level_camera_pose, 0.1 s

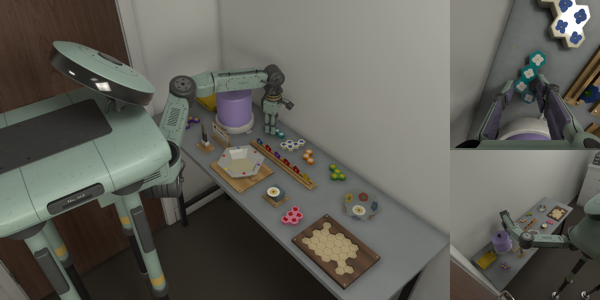R 146 1104 1351, 1 100 0, -46 0 -89, 40. Base. Camera 1131, -3 67 74, 100 5 0
R537776588501600500454500411040 B500500500

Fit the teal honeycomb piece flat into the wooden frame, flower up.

R537770587501600500450500414028
